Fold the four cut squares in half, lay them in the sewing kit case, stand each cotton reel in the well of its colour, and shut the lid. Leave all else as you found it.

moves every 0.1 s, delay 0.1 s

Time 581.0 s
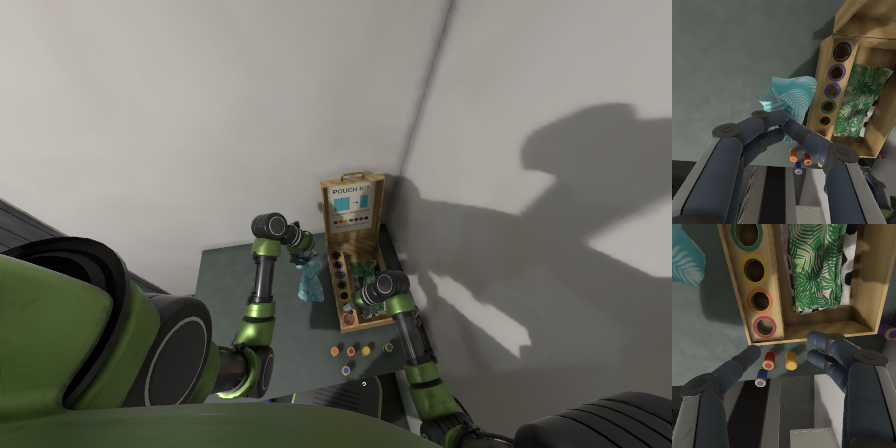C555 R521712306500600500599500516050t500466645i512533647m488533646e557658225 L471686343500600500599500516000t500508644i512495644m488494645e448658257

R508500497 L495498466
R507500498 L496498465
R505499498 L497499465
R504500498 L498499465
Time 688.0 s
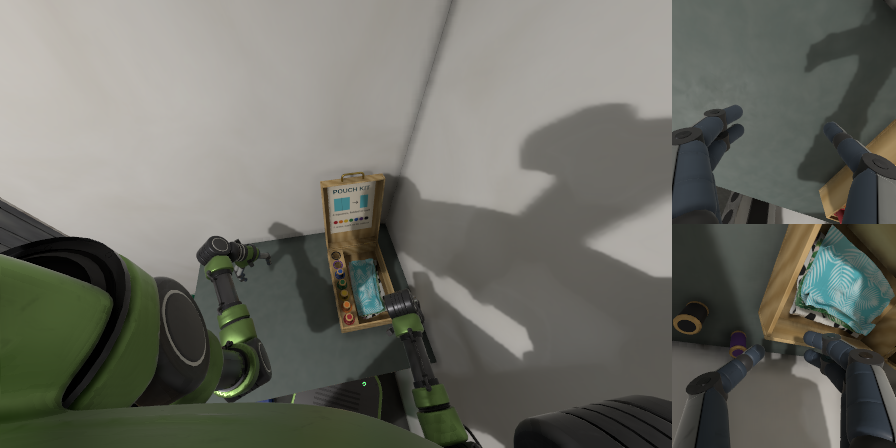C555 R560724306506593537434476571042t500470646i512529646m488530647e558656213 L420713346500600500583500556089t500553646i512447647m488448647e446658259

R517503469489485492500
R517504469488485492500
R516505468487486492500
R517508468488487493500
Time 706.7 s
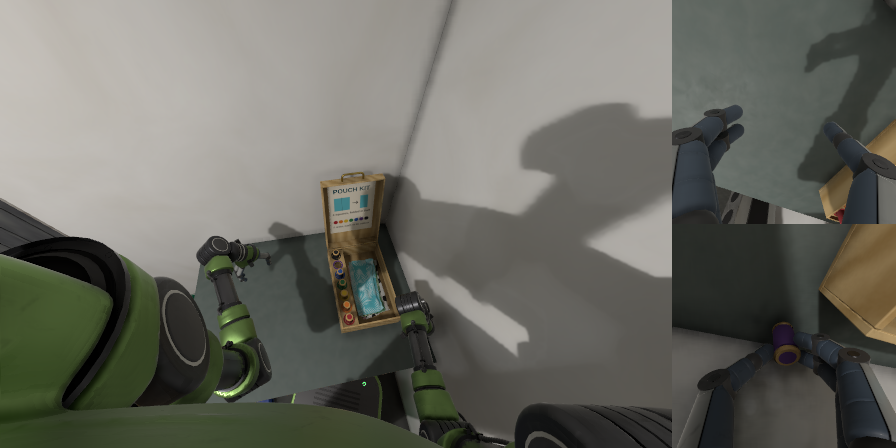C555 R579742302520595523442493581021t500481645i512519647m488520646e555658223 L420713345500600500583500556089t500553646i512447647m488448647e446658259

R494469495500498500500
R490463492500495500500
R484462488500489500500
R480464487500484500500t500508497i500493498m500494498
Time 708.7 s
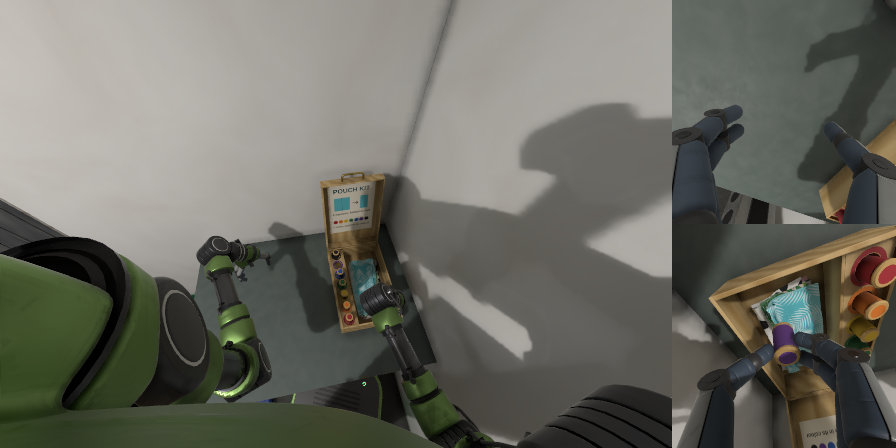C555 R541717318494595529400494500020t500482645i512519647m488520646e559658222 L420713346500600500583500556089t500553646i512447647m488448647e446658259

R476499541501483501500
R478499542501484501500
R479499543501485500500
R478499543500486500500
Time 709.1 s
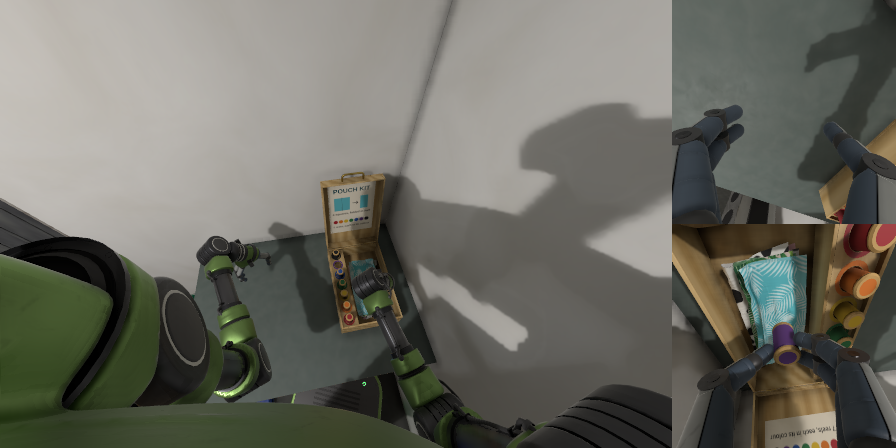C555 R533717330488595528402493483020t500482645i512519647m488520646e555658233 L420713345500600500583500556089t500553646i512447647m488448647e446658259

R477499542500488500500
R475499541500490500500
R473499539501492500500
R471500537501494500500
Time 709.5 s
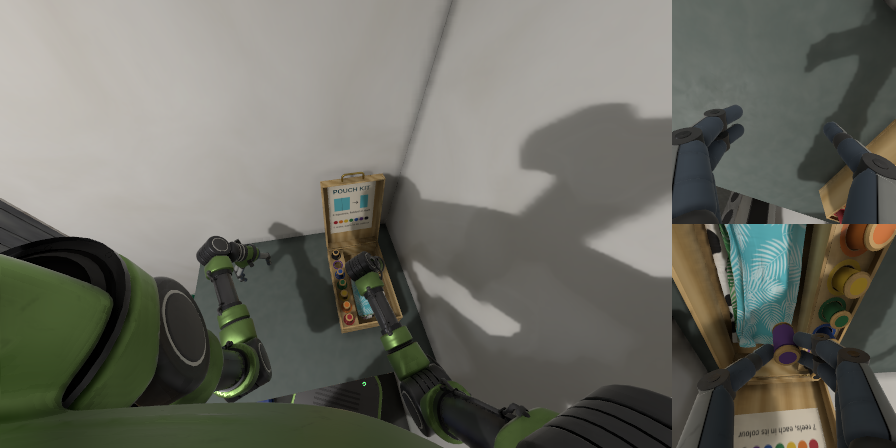C555 R525717346484596525406493467020t500482645i512519647m488520646e549657246 L420713345500600500583500556089t500553646i512447647m488448647e446658259

R468502532501496500500
R465504527500497500500
R464506517
R466507509
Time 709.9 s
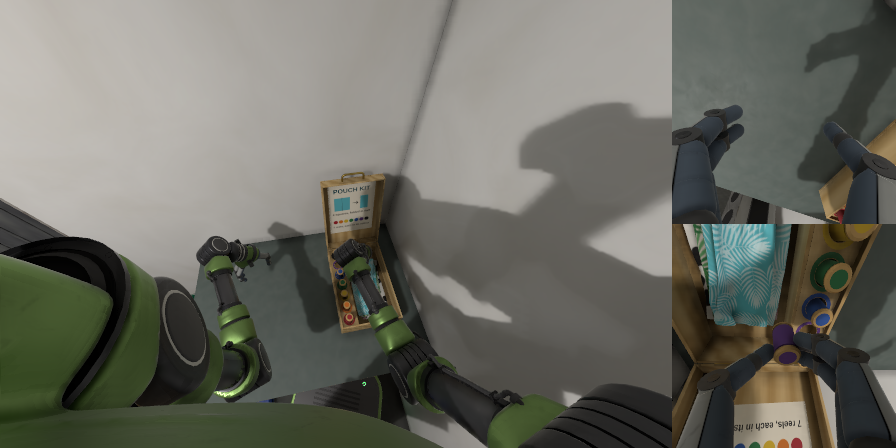C555 R516718357483595524408493461020t500482645i512519647m488520646e543653259 L420713345500600500583500556089t500553646i512447647m488448647e446658259

R472509502
R479510499
R487509498
R494508498
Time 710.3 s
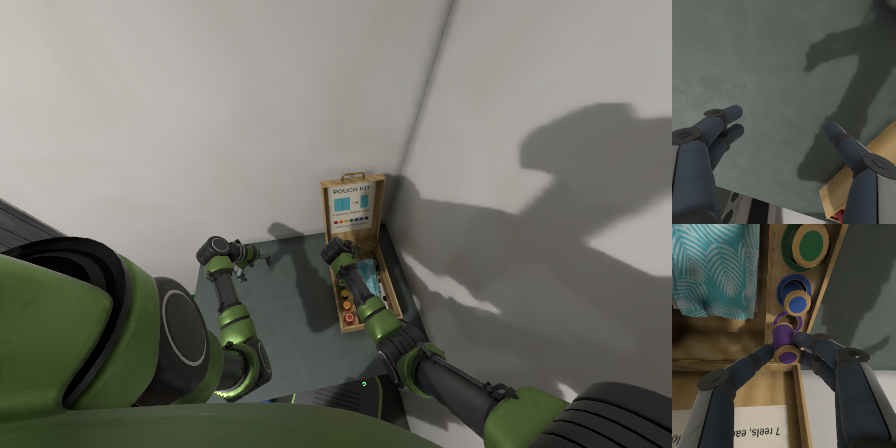C555 R504721360483596524408493460020t500482645i512519647m488520646e538650265 L420713345500600500583500556089t500553646i512447647m488448647e446658259

hold
R500502499
R500500499501500501500
R500499499
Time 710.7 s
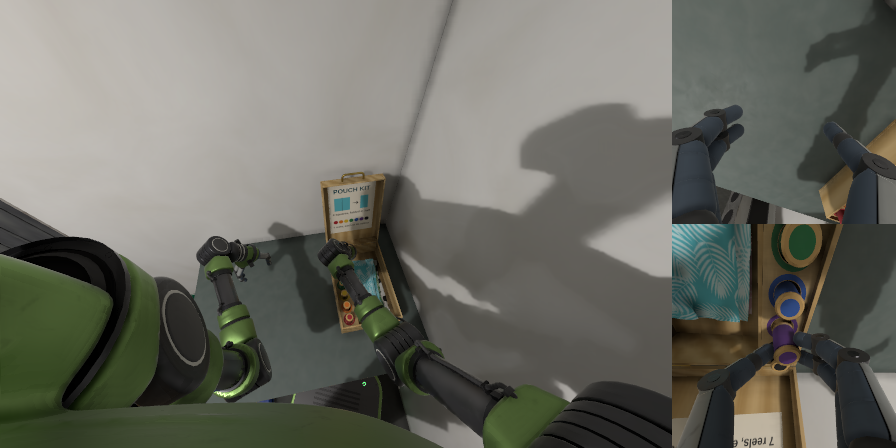C555 R502723360483596524408493460020t500482645i512519647m488520646e537650266 L420713345500600500583500556089t500553646i512447647m488448647e446658259

hold
hold
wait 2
R502499499
Rt500508498m500491497
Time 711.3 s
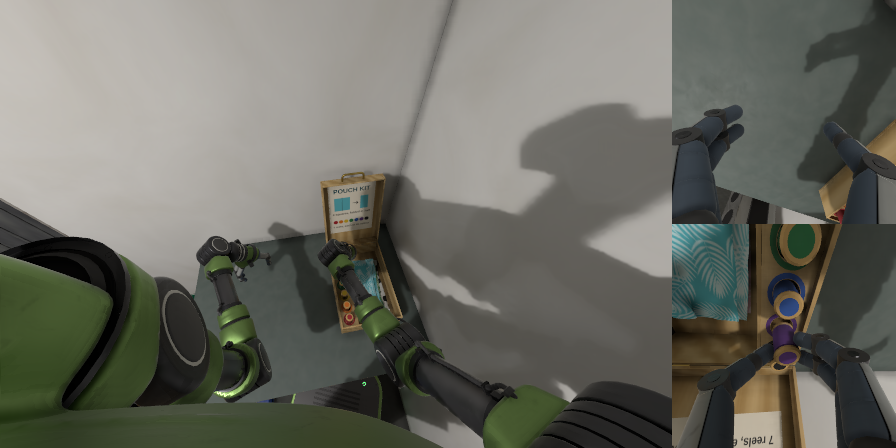C555 R502723360482595525408493460020t500482645i512519647m488520646e537650265 L420713345500600500583500556089t500553646i512447647m488448647e446658259

hold
R501499498
hold
hold
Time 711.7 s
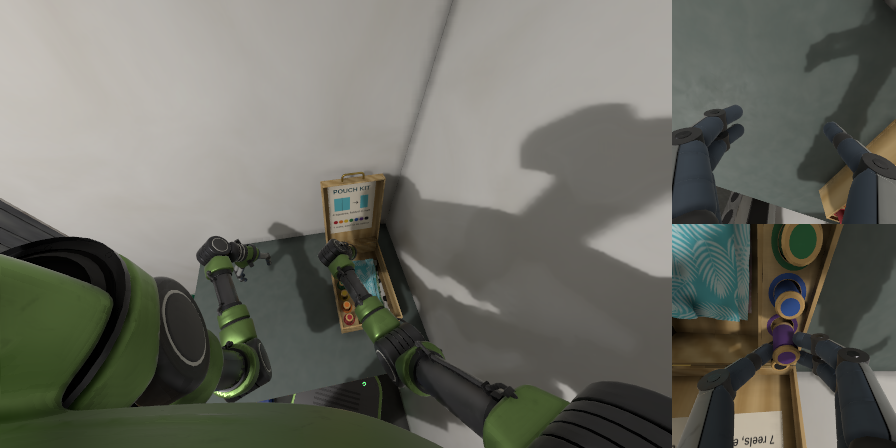C555 R502723360482595525408493460021t500481645i512518646m488519646e537650265 L420713345500600500583500556089t500553646i512447647m488448647e446658259

hold
R501501499
R501502499
R501503499
R501504499
R501506499t500510497i500493498m500493498
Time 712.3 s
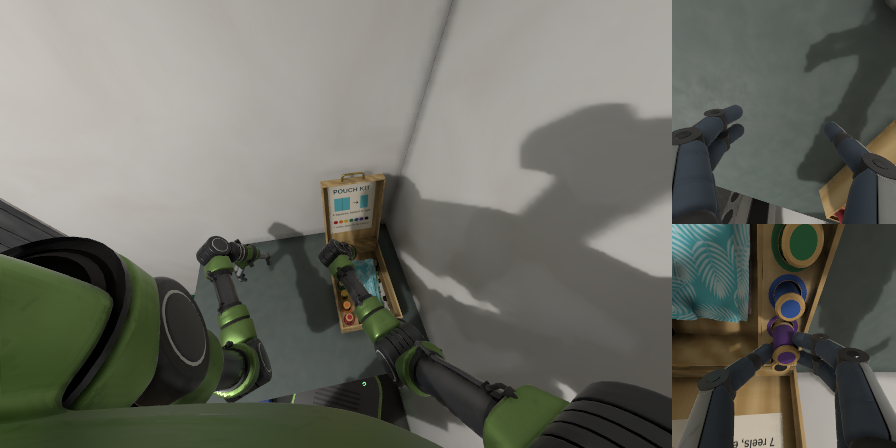C555 R503724360482595525408493460021t500481645i512518646m488519646e537650265 L420713345500600500583500556089t500553646i512447647m488448647e446658259

R500508499
R500508499
R500508499500500500500
R501507499
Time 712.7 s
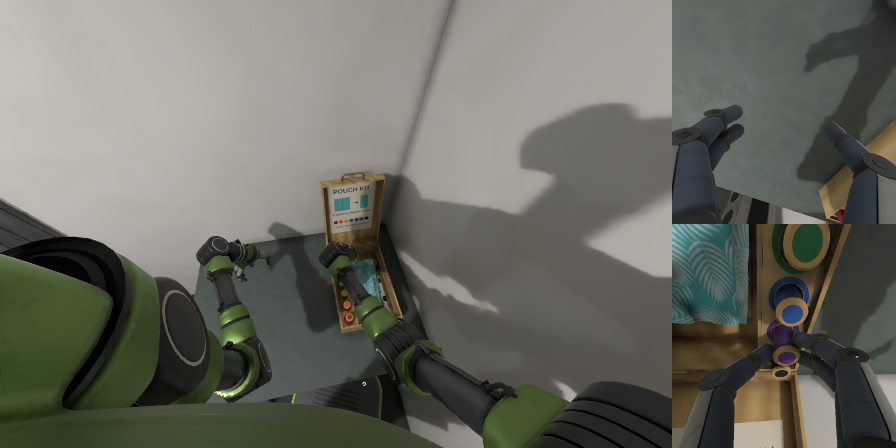C555 R502726360482595525408493460021t500481645i512518646m488520646e537650266 L420713345500600500583500556089t500553646i512447647m488448647e446658259

R501506499t500506498i500495498m500495498
hold
hold
hold
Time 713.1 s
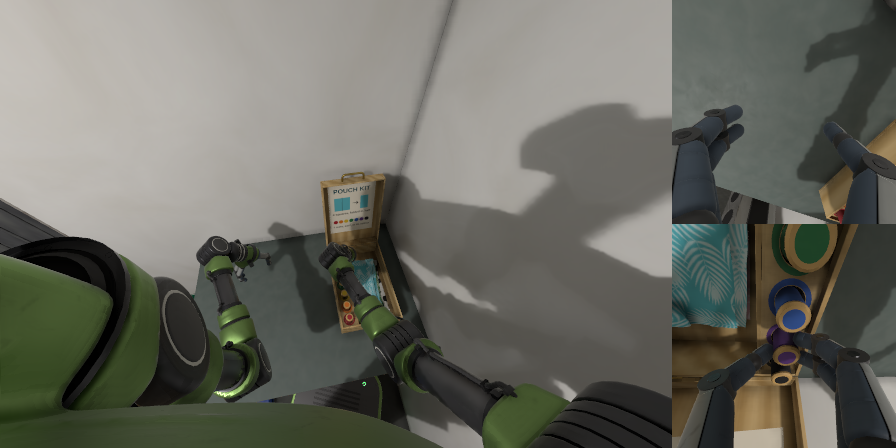C555 R503729360482595524408493460021t500481645i512518646m488520646e536649267 L420713345500600500583500556089t500553646i512447647m488448647e446658259

hold
Rt500503499i500497499m500497499
Rt500501500i500500501m500500501
Rt500499500i500502500m500502500
Rt500497500i500503500m500503500
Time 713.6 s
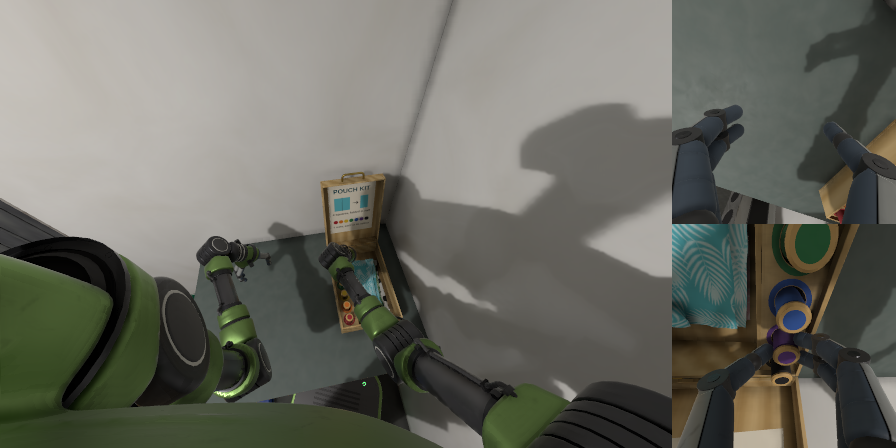C555 R503729360482595524408493460023t500480646i512519647m488521646e536649267 L420713345500600500583500556089t500553646i512447647m488448647e446658259

Rt500496500i500504500m500504500
Rt500492500i500507500m500507500
Rm500505500
Rm500503500
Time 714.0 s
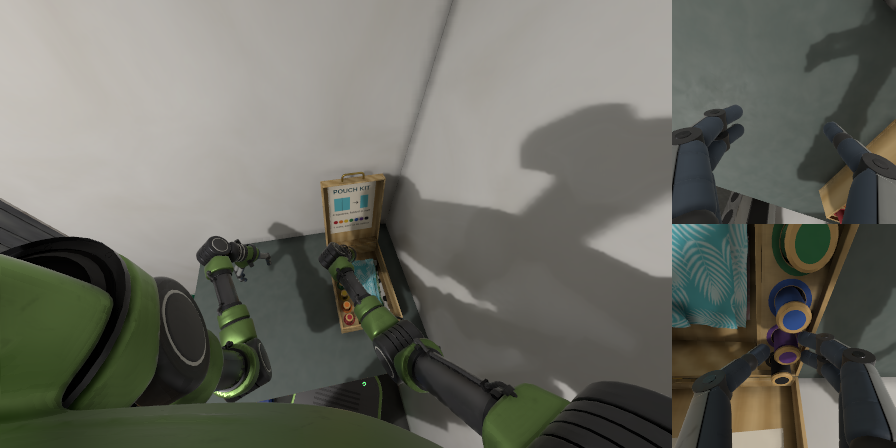C555 R503729360482595524408493460034t500474646i512525647m488526646e536649267 L420713345500600500583500556089t500553646i512447647m488448647e446658259

Ri500502500
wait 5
R501497498
R501494498
R501486498
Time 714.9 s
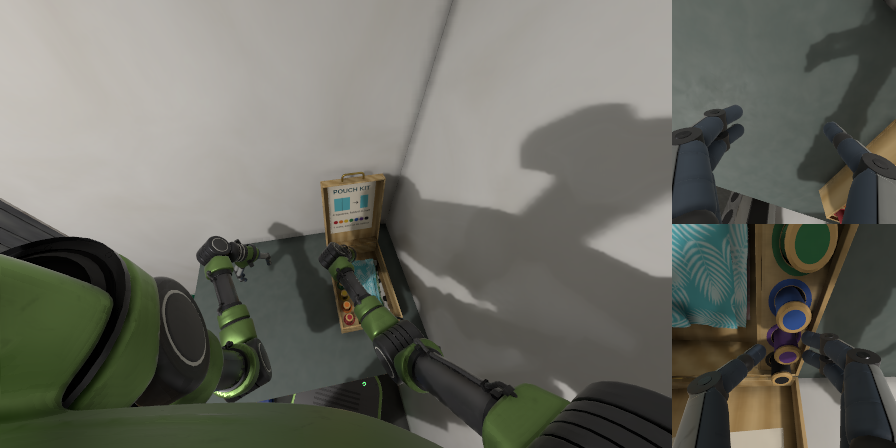C555 R503728360482595525408493460039t500471646i512527647m488528646e536649267 L420713345500600500583500556089t500553646i512447647m488448647e446658259

R501477499
R502467498
R504460495500501500500
R507458491500504500500
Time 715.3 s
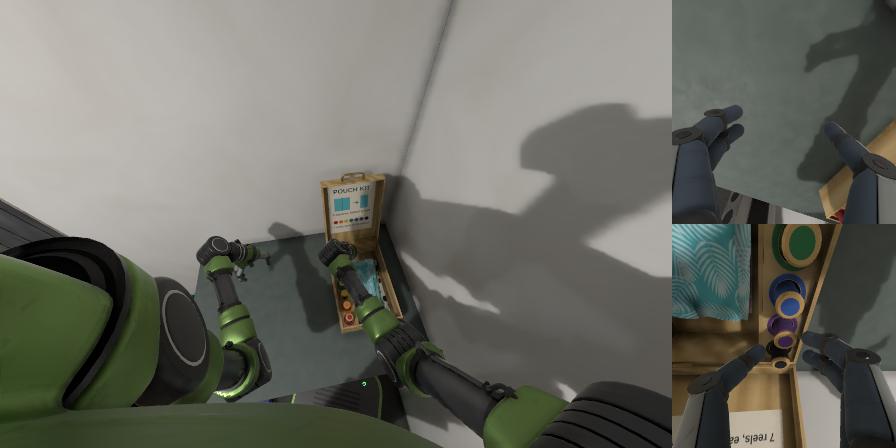C555 R503721360482595525408493460039t500471646i512527647m488528646e537650265 L420713345500600500583500556089t500553646i512447647m488448647e446658259

R509460487500510500500
R508467486500513500500
R507476487500514500500
R505484491500512500500
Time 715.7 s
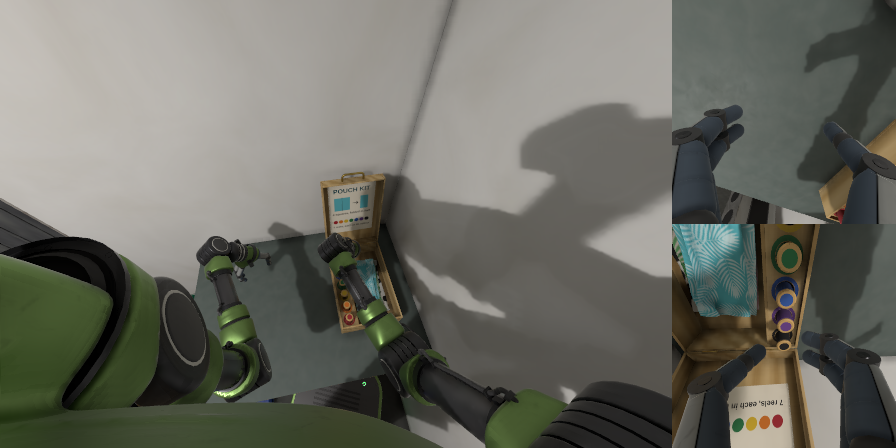C555 R505708356485595526405493470039t500471646i512527647m488528646e539652261 L420713345500600500583500556089t500553646i512447647m488448647e446658259

R504490494500509500500
R503494496
hold
R501499498500501500500
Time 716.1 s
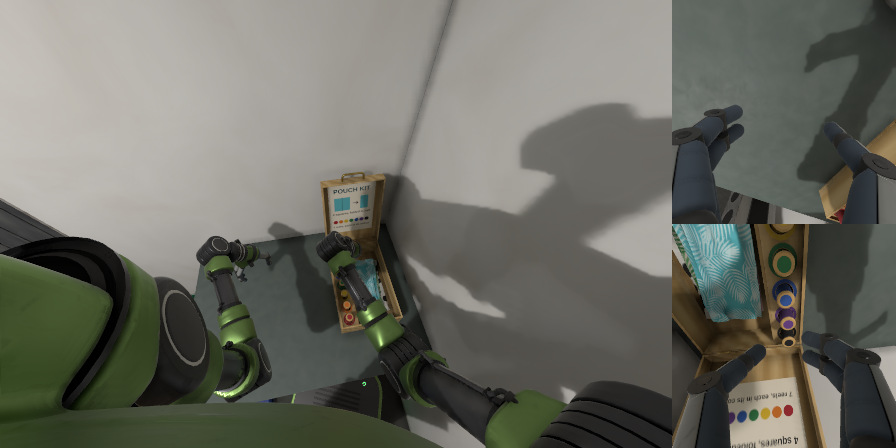C555 R506705355487595528402493479039t500471646i512527647m488528646e539652260 L420713345500600500583500556089t500553646i512447647m488448647e446658259

hold
hold
R501499499
B499500500
B491496500
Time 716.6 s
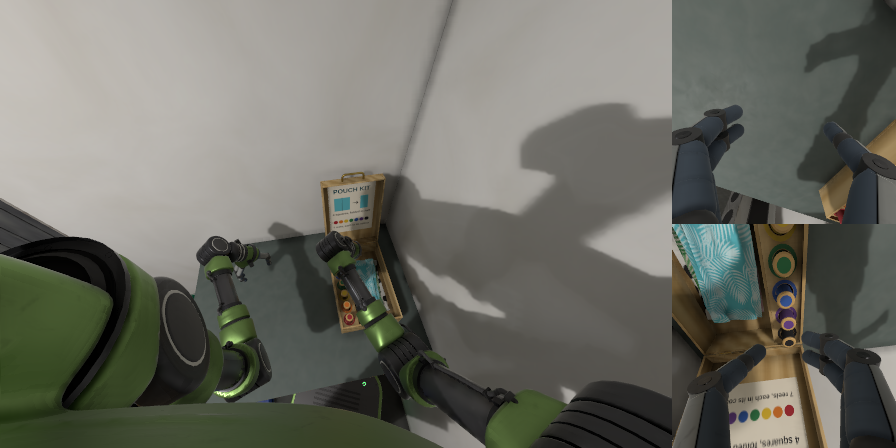C555 R506705355488595528402493480039t500471646i512527647m488528646e539652260 L420713345500600500583500556089t500553646i512447647m488448647e446658259

B479491500
R501498496500500500500 B469488500
B469488500
B479492500
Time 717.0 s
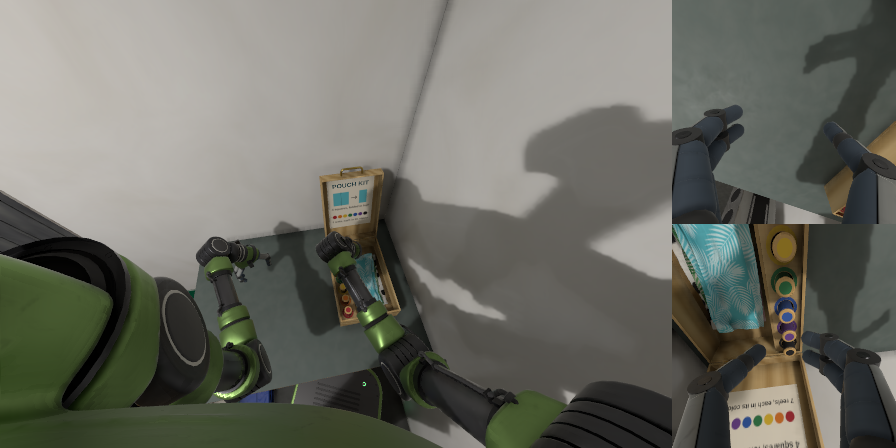C555 R507705353488595527402493480039t500471646i512527647m488528646e539652260 L421713343500600500583500556089t500553646i512447647m488448647e446658258

hold
hold
R499505511
hold
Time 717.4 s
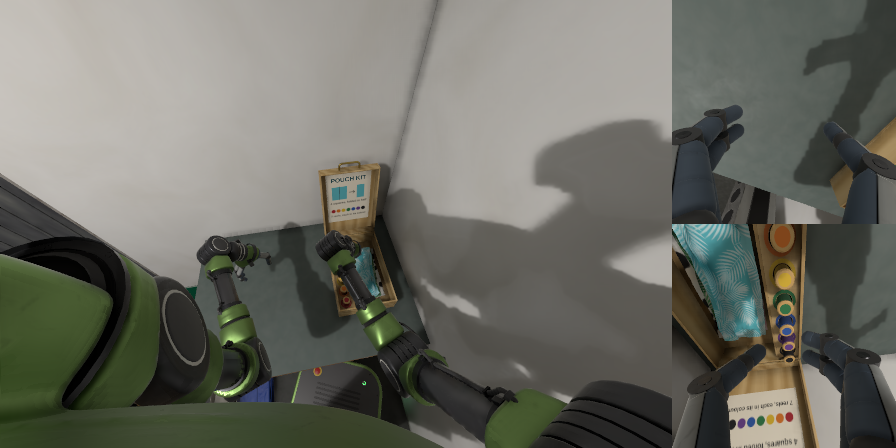C554 R506704357488595528402493480039t500471646i512527647m488528646e538652265 L420712348500600501583499556089t500553646i512447647m488448647e445658263

hold
hold
hold
hold
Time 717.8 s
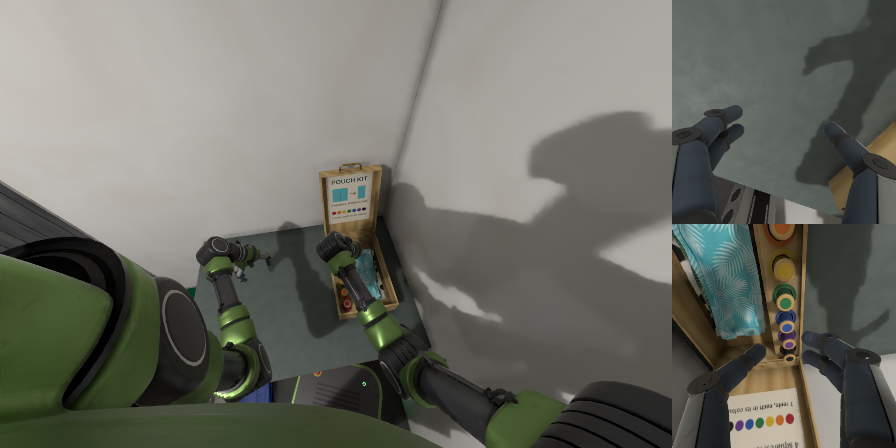C555 R507705354488595527402493480039t500471646i512527647m488528646e539652259 L421713344500600500583500556089t500553646i512447647m488448647e447658257

hold
hold
hold
hold
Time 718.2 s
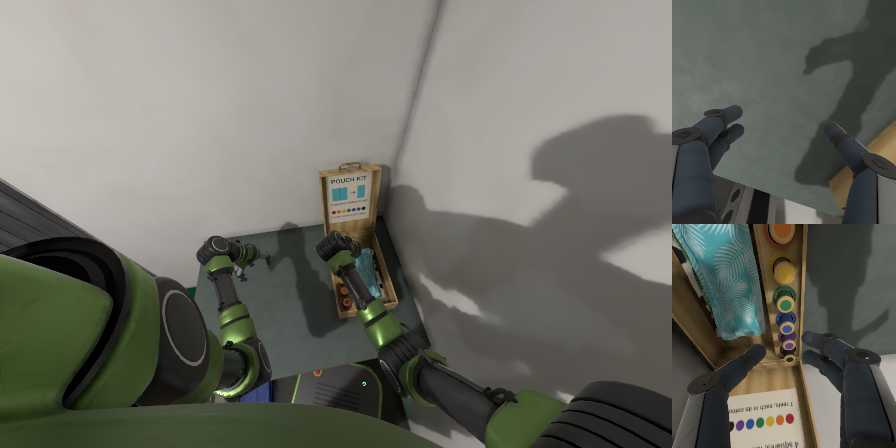C555 R506705355488595527402493480039t500471646i512527647m488528646e539652261 L420713345500600500583500556089t500553646i512447647m488448647e446658259

hold
R501496498501501500500t500506500i500495500m500496500 L501498497
R501494501502504501500
R500489506504507501500t500506500i500495500m500496500
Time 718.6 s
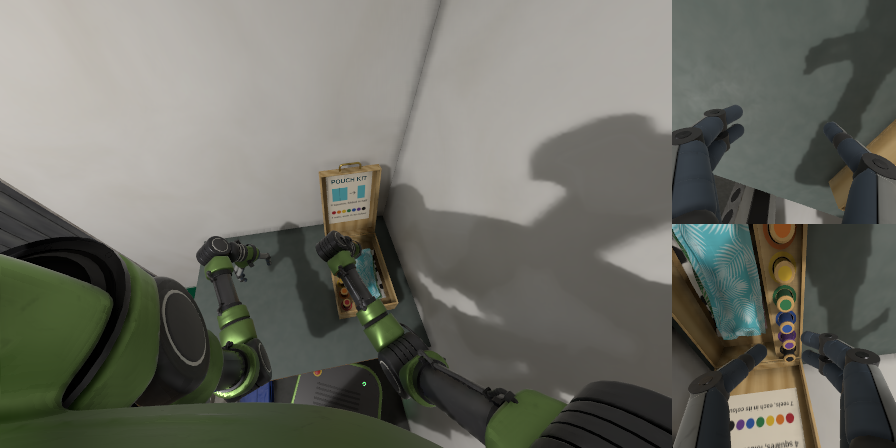C555 R506705355488595528402493480037t500472646i512527647m488527646e539652261 L420713345500600500583500556089t500553646i512447647m488448647e446658259

R500485510507511502500t500504500i500495500m500496500
R500479513509514502500m500496500
R500475514510517503500t500502499i500499499m500499500
R501473515510518504500t500506498i500496499m500497499
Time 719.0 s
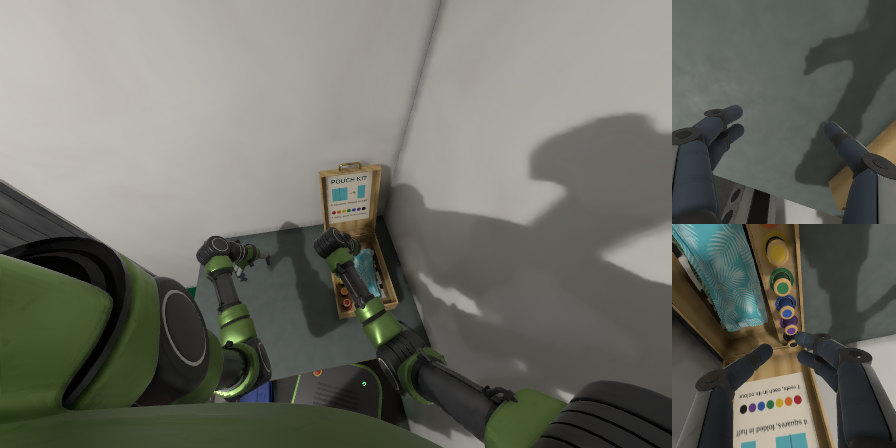C555 R506701358489593535401492490025t500479646i512520647m488522646e538652262 L420713345500600500583500556089t500553646i512447647m488448647e446658259

R501472515510519504500t500501500i500499500m500498500
R502472517510519505500t500499501
R502471518510519505500
R502471518510519506500
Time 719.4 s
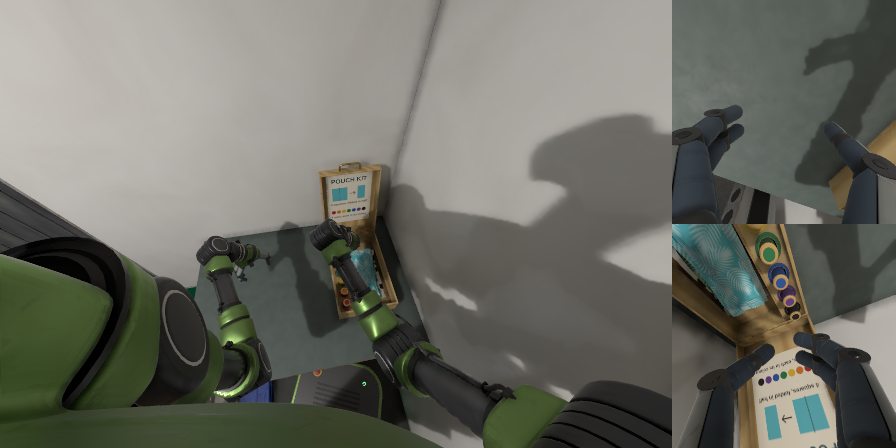C555 R507691365495587549402487513022t500481645i512519646m488520646e536650265 L420713345500600500583500556089t500553646i512447647m488448647e446658259

R502469519510519507500t500499500
R503469519509518508500
R504469519508518509500
R505471517508516511500
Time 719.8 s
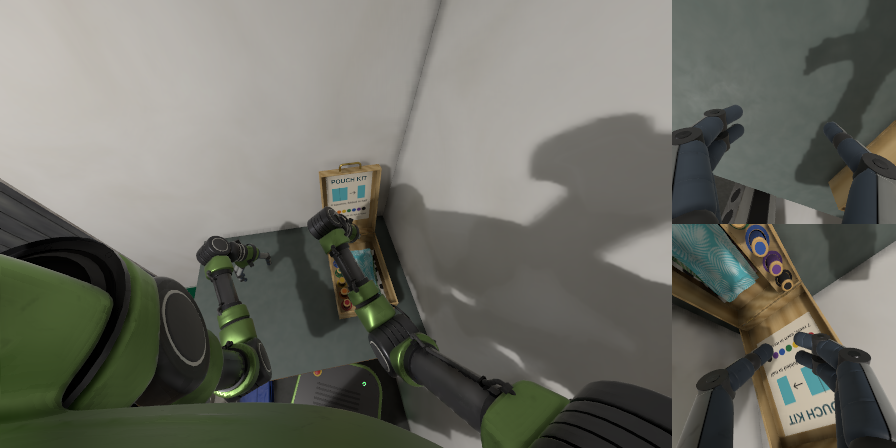C555 R507682370499582557407478530023t500480646i512519646m488519646e534647270 L420713345500600500583500556089t500553646i512447647m488448647e446658259

R506472516508515514500
R507474514508513516500
R507476513508511517500
R507477512508510517500
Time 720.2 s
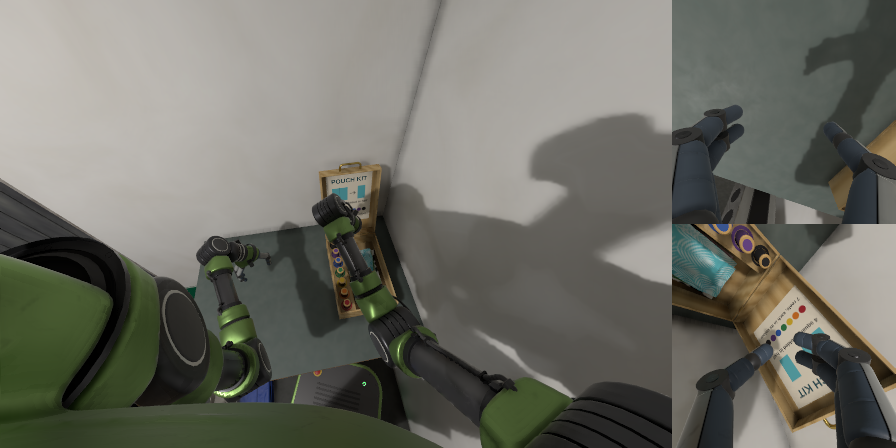C555 R509673377499576565418462543023t500479646i512519646m488519646e534645274 L420713345500600500583500556089t500553646i512447647m488448647e446658259

R507478512508510518500
R507478513507510518500
R507478514507510518500
R507477515507510518500
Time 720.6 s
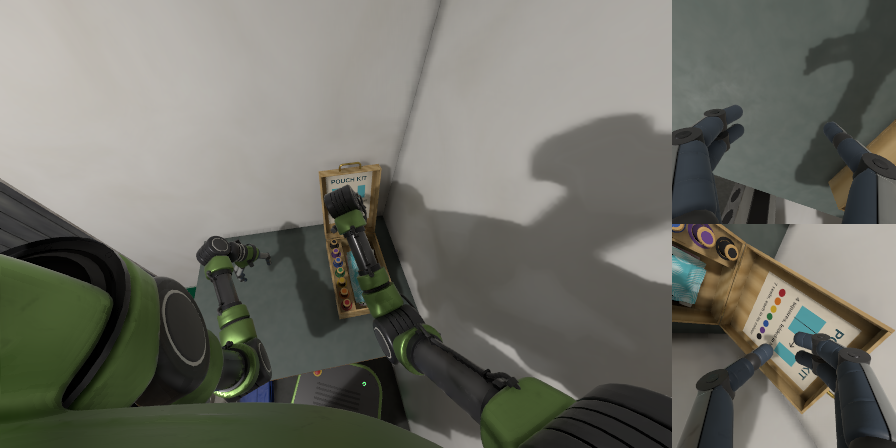C555 R511664382491568572435441548023t500479646i512519646m488519646e536645275 L420713345500600500583500556089t500553646i512447647m488448647e446658259

R507476516506510518500
R507473520505511518500
R506470524504513517500
R506466530501513516500
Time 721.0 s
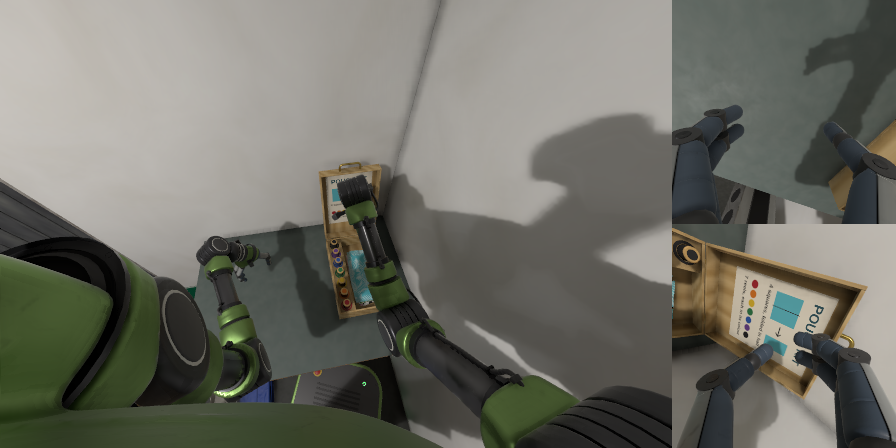C555 R512656388487561578455426550023t500479646i512519646m488519646e538644278 L420713345500600500583500556089t500553646i512447647m488448647e446658259

R504465535497513515500
R503465539494511514500
R502468539492509513500
R502473534492507511500
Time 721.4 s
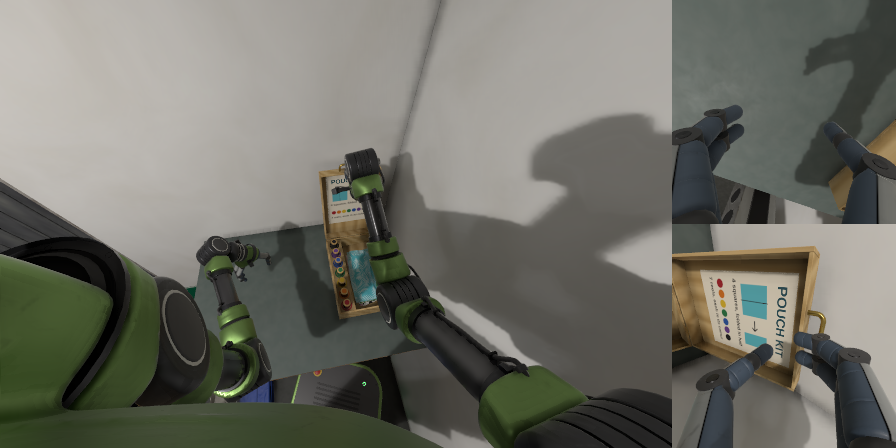C555 R513646399489561579473422557023t500479646i512519646m488519646e538636290 L420713345500600500583500556089t500553646i512447647m488448647e446658259

R502477528493505508500
R502484519495504506500
R501488512
R501493505498501502500
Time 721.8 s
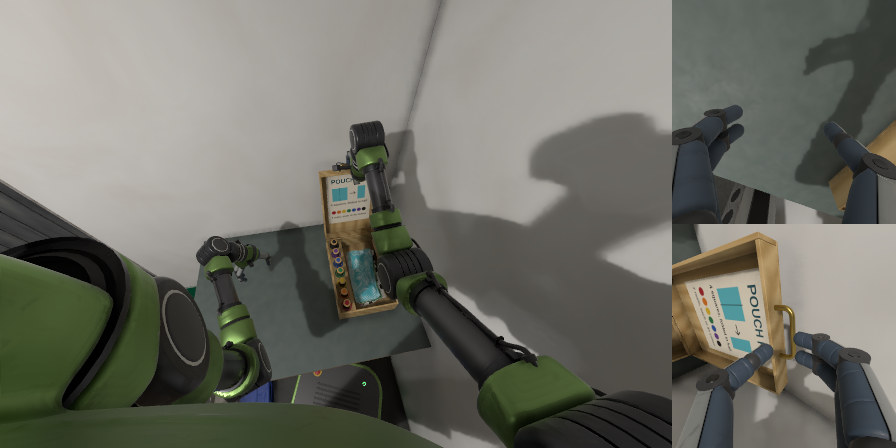C555 R514638410487566574487425565023t500479646i512519646m488519646e538624302 L420713345500600500583500556089t500553646i512447647m488448647e446658258

hold
hold
R501500499
hold
hold
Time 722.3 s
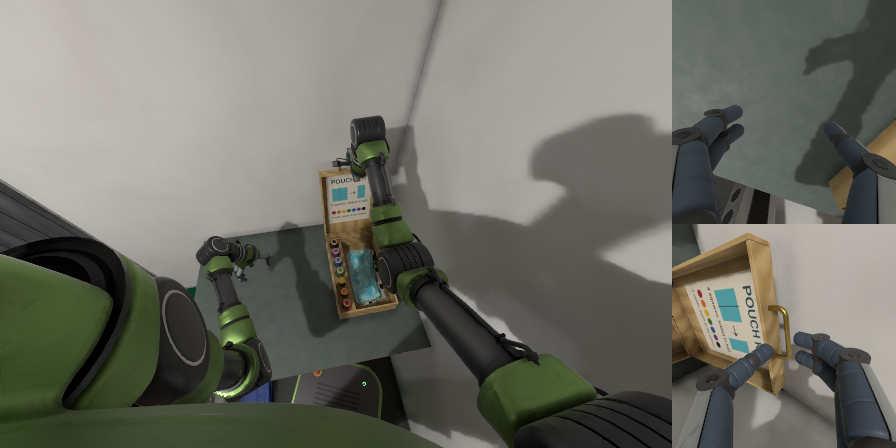C555 R514638411487567573488426566023t500479646i512519646m488519646e538621304 L420713345500600500583500556089t500553646i512447647m488448647e446658258

R501500500t500502499i500499500
R500500502499500500500t500506498i500496499m500497499
R500502507497500500500t500502500i500499500m500499500
R500504511495500499500t500505499i500497499m500497499
R499506513494500499500t500498501i500501501m500500501
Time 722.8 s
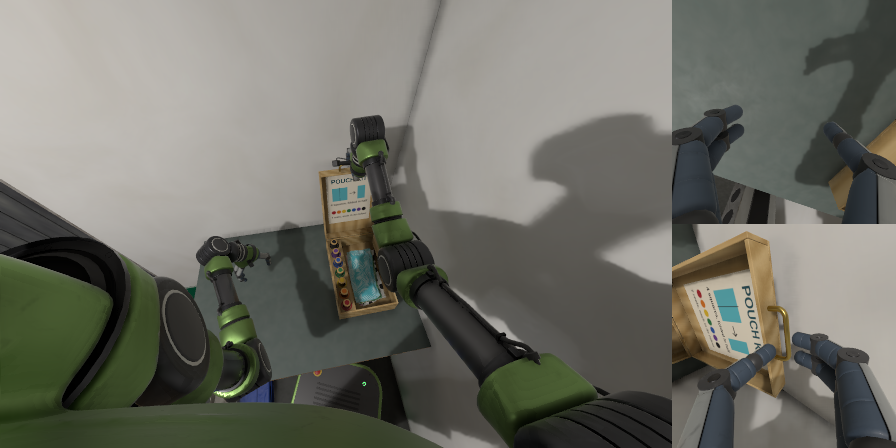C555 R514638412487568572488427567017t500483644i512517646m488518646e538619306 L420713345500600500583500556089t500553646i512447647m488448647e446658258

R499508514493500499500
R499508513492500499500
R499508512492500498500
R499507509492500498500
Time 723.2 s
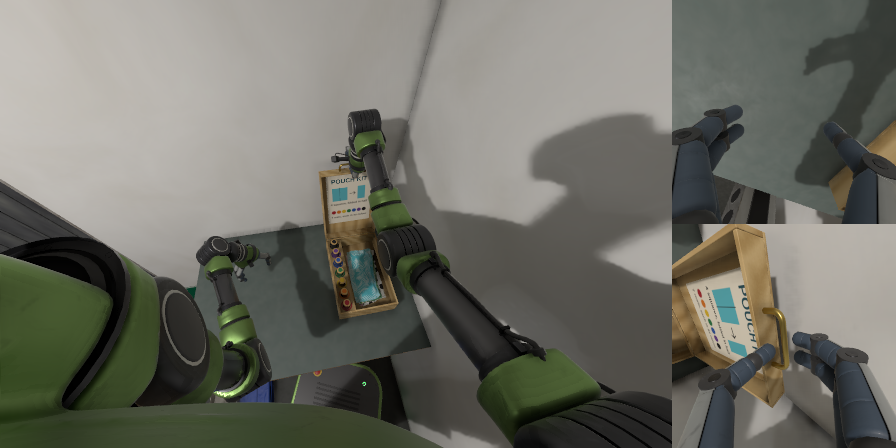C555 R513641417488574567487432573019t500482645i512518647m488518647e537610311 L420713345500600500583500556089t500553646i512447647m488448647e446658258

R500506506494500499500
R500504503495500499500
R501502501
hold
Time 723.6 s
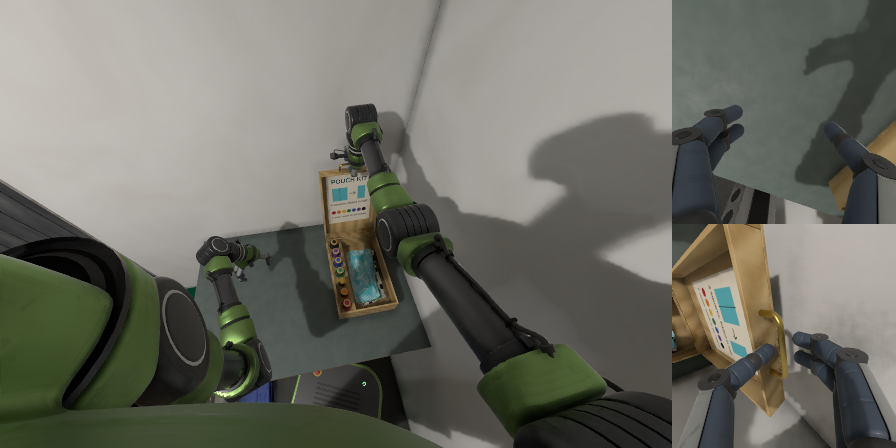C555 R513644420489579560486439578020t500481645i512518647m488518647e536600316 L420713345500600500583500556089t500553646i512447647m488448647e446658258

hold
hold
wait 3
R501499497
hold
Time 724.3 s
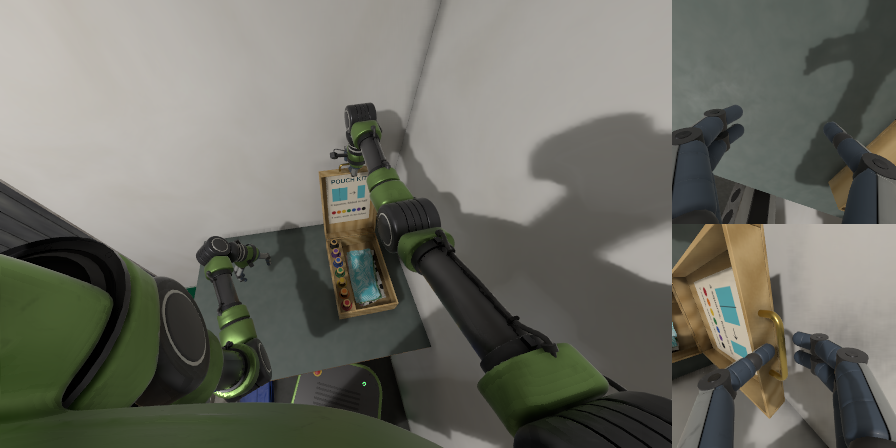C555 R513644421490580559485440578020t500481645i512518647m488518647e535597317 L420713345500600500583500556089t500553646i512447647m488448647e446658258

hold
hold
Rt500504500i500495500m500495500
Rt500505500i500494500
Rt500505500i500494500m500495500
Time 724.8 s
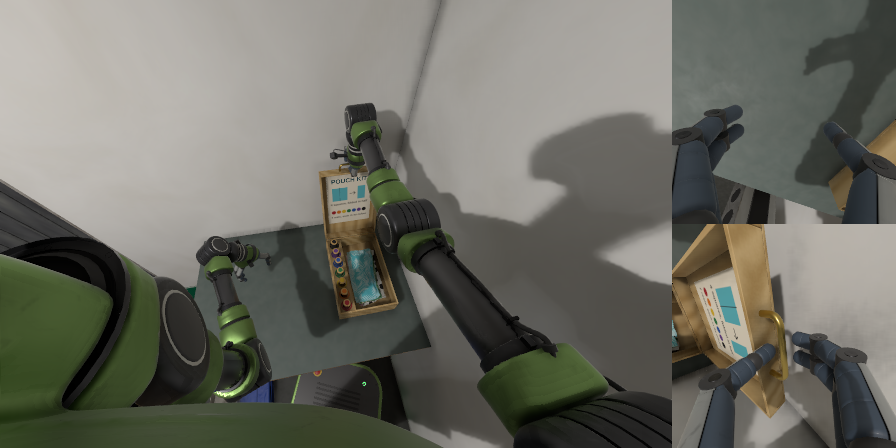C555 R512644420490580559485440578018t500482645i512517647m488517647e535598317 L420713345500600500583500556089t500553646i512447647m488448647e446658258

Rt500505500i500494500m500494500
Rt500505500i500494500m500495500
Rt500500499i500494500m500494500
Rt500499500i500494500m500494500
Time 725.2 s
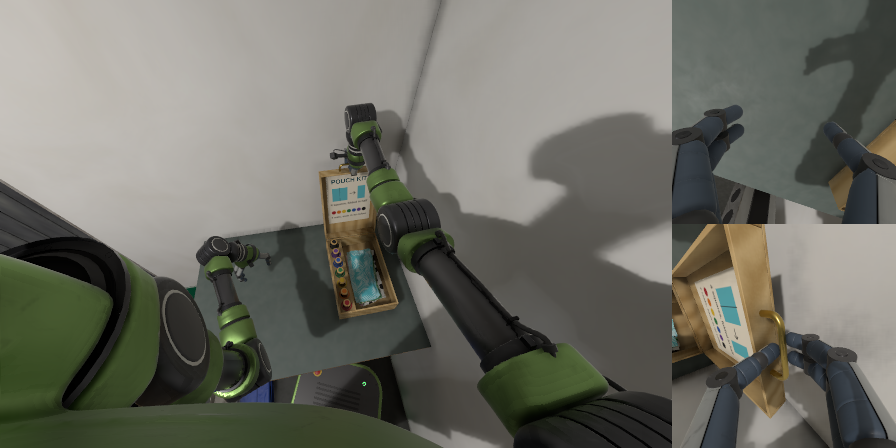C555 R513644420490580559485440578005t500488646i512509647m488510647e535598317 L420713345500600500583500556089t500553646i512447647m488448647e446658258

Rt500504499i500497499m500498499
Rt500511496i500494496m500495497
Rt500517493i500490494m500491495
Rt500517492i500488494m500489495
hold
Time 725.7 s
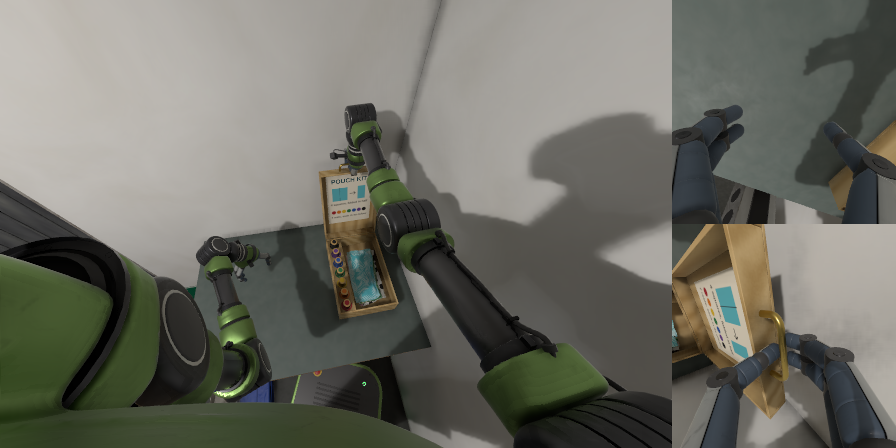C555 R513644420490580559485440579001t500489645i512507647m488507646e535598317 L420713345500600500583500556089t500553646i512447647m488448647e446658258

hold
hold
Ri500492496m500493496
Rm500495497
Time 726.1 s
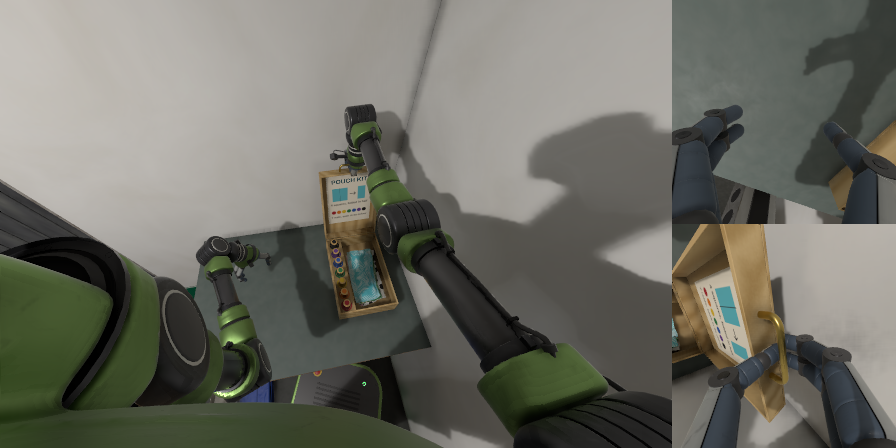C555 R512645420490580559485440579000t500491644i512503645m488503645e535598316 L420713345500600500583500556089t500553646i512447647m488448647e446658258

Ri500494497
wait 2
R501497496
R501498494502500501500
R502498490503500501500
R503496486505500501500
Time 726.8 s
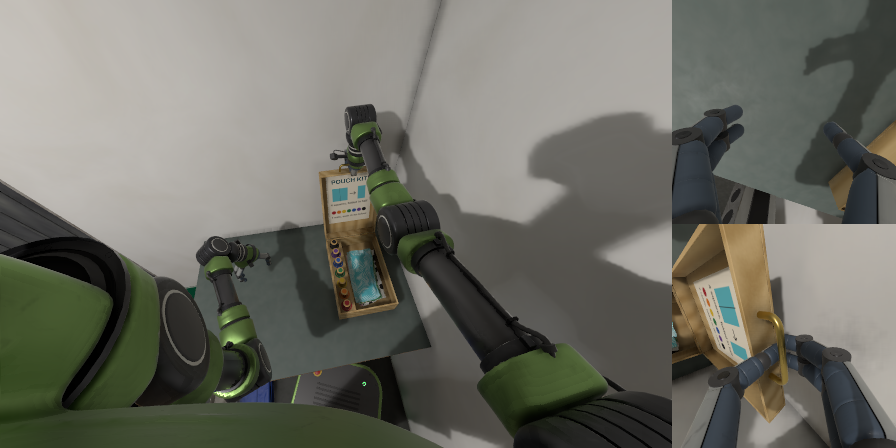C555 R512645420489579560486439578000t500492644i512503645m488503644e536599316 L420713345500600500583500556089t500553646i512447647m488448647e446658258

R504494482507500501500
R505494477509500502500m500495498
R506494473510500502500
R506494471511500502500
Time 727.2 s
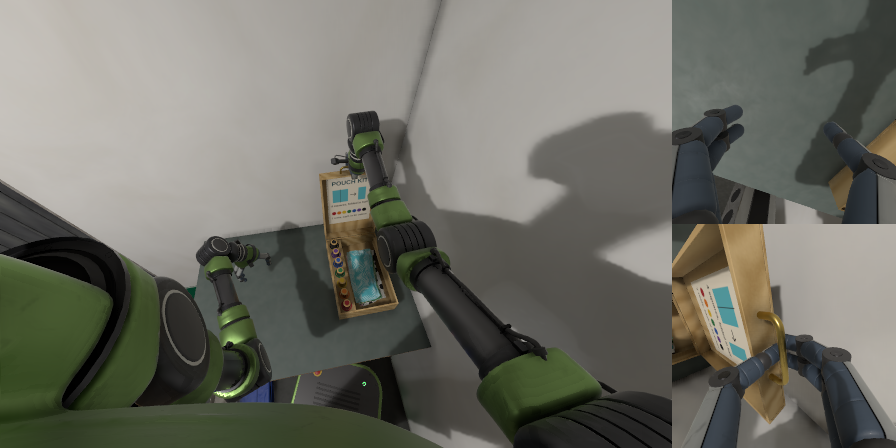C555 R513644415488575565486434574000t500492644i512502645m488503644e537612310 L420713345500600500583500556089t500553646i512447647m488448647e446658258

R506494470511500502500
R506494469510500502500i500493497m500494497
R506493468509500502500
R507494468509500502500
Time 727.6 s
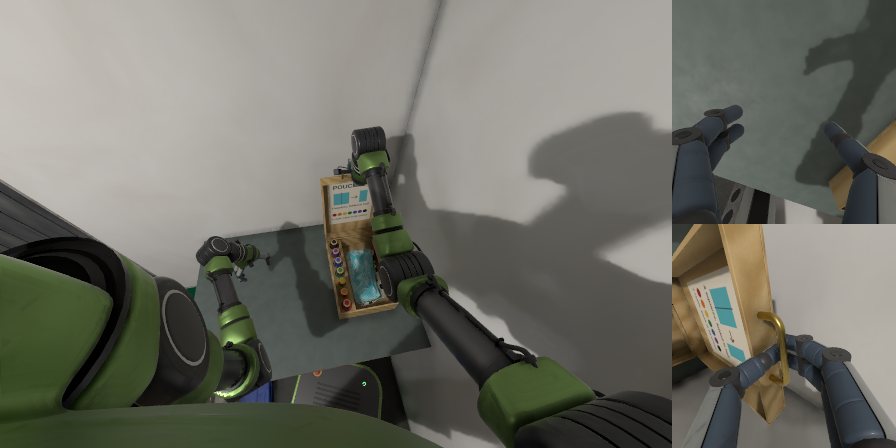C555 R515643407487566574488425565000t500493644i512502645m488503644e539627299 L420713345500600500583500556089t500553646i512447647m488448647e446658258

R506495469509500501500m500495498
R506496470508500501500t500513494
R506497472507500501500
R505498474506500501500
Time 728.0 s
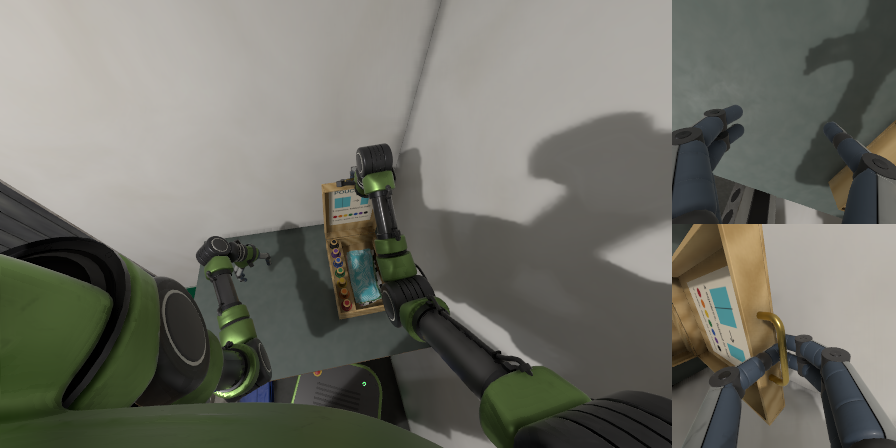C555 R517642397486558580489419557000t500493644i512502645m488503644e541637289 L420713345500600500583500556089t500553646i512447647m488448647e446658258

R504498480504500501500
R503498485
hold
hold
